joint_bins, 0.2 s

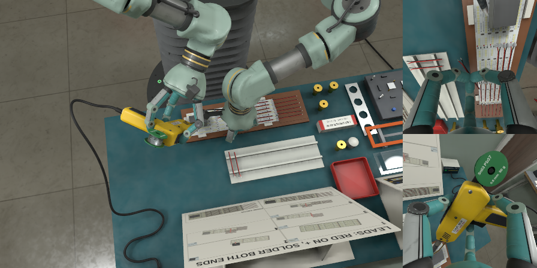R joints 125 10 -128 117 -144 111 16, 545 -163 249, 63 -53 -57, -65 -76 0, 63, tips 0 -42 146, 33 19 146, -34 20 146. L joints 92 14 -109 93 -114 84 -101, 489 23 39, 1 0 -100, -91 -40 -1, 0, tips 0 8 132, 7 -4 132, -7 -4 132. Torso joints 338. Base. Camera 859 -129 951, -38 5 -92, 18 98 -2

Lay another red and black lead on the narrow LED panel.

128 128 128 128 128 128 128 87 128 128 128 128 128 128 128 128 128 129 128 122 145 126 122 103 1 128 128 128 128 128 128 128 128 128 128 128 128 128
